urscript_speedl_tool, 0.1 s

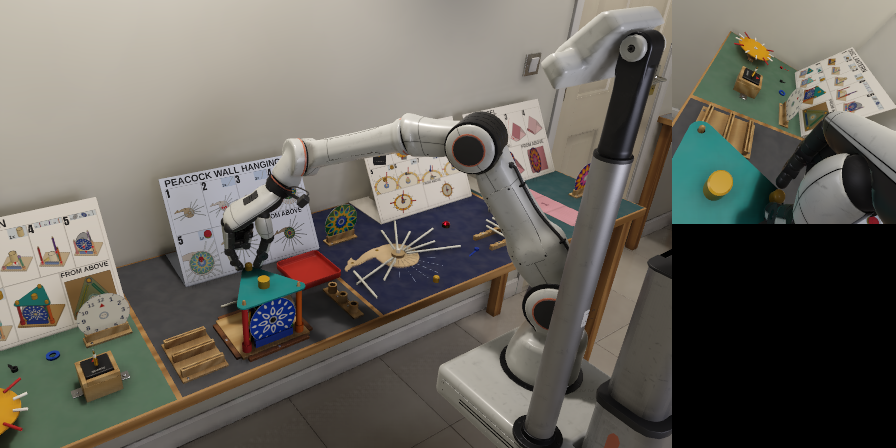R -195 760 1181, -1 100 1, -97 0 -23, 9, tips 22 45 177, 22 88 178, 9 62 100, -15 57 89, -31 57 79. Base. Camera 923, 1 48 88, 100 -2 0

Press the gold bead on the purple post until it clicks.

speedl(in_tool([-0.015, 0.017, -0.040, 0.00, 0.00, 0.00]), a=5)
rq_move(239)
set_thumb([0.000, 0.000, 0.000])
set_index([0.000, 0.000, 0.000])
set_middle([0.003, -0.002, 0.012])
set_ring([0.002, 0.001, 0.013])
set_little([0.009, -0.006, -0.006])
set_base([0.000, 0.000, 0.00])
